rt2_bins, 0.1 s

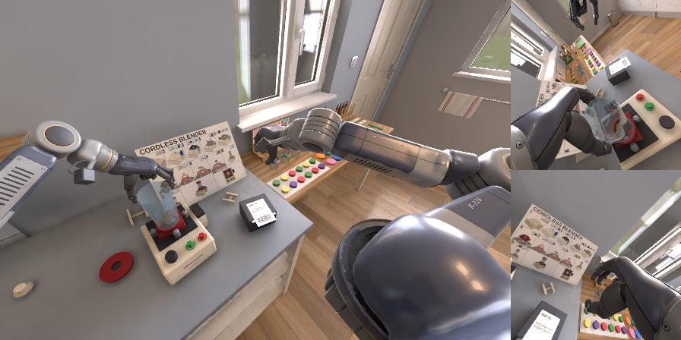R 483 -323 331, 33 -2 -94, 94 -10 33, 38, tips 15 20 124, 24 74 126, 6 74 125, -10 40 66, -22 39 60. L 581 1 263, 0 -1 -100, -9 100 -1, 84, tips 14 3 124, 23 -97 125, 6 -96 125, -10 -43 56, -22 -42 51. Base. Head -33 39. Camera 106 -48 655, 65 -42 -64, -54 -84 0

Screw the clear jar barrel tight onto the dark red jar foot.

0 128 128 128 128 128 128 153 128 128 128 128 128 128 128 128 128 128 128 128 128 128 128 128 128 128 128 128 116 71 128 128 128 128 128 128 128 128 128 128 128 128 128 128 128 128 128 128 128 128
